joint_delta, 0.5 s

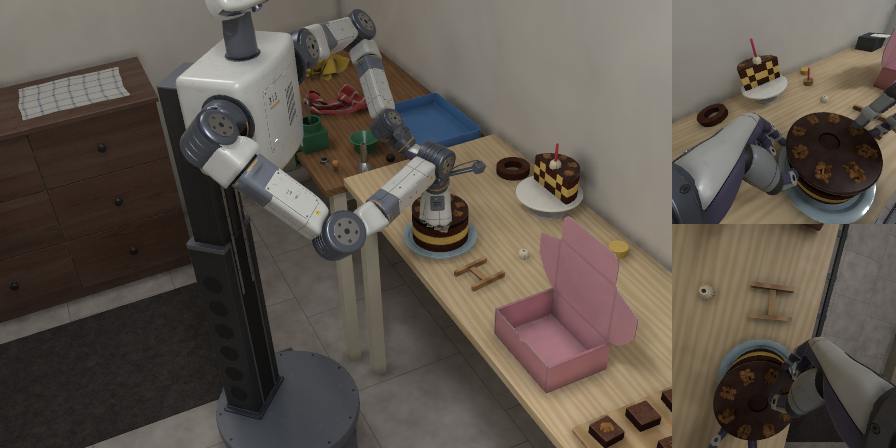R joints 48 -1 -67 79 49 -94 139, 462 153 118, -22 68 -70, 22 -67 -71, 25, tips 15 19 125, 15 75 126, 6 44 74, -10 40 66, -22 39 59. L joints 19 79 -69 127 -10 -42 131, 408 284 100, 23 -44 -87, -90 -44 -2, 24, tips 15 -20 124, 15 -75 126, 6 -43 74, -10 -40 66, -21 -39 59. Torso joints 848. Base. Camera 873 -1400 1271, -34 74 -59, 93 36 -9

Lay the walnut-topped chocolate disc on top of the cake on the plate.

R502501486492510519499484t500500499i502491499m500500499r500500500l500500501 L494487498489486503506497t504499501i501503499m499500500r500501499l500500500
